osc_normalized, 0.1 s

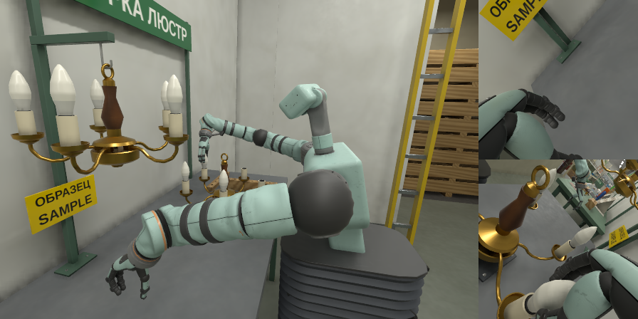R 623 -218 212, 1 1 -100, -4 100 1, 33, tips 13 17 104, 20 62 105, 6 62 105. L 498 482 86, 0 0 -100, -100 0 0, 45, tips 12 -10 104, 20 -68 105, 6 -68 105. Base. Camera 162 852 498, 25 -94 -24, -97 -26 2

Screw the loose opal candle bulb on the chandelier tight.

[0.000, 0.000, 0.000, -0.005, 0.003, -0.054, 0.32, -0.002, 0.008, 0.000, 0.000, 0.000, 0.000, 0.000, 0.000, 0.000, 0.000, 0.000, 0.000, 0.000, 0.000, 0.000, -0.12, 0.000, 0.000, 0.000, 0.000, 0.000, 0.000, 0.000, 0.000, 0.000, 0.000, 0.000, 0.000]
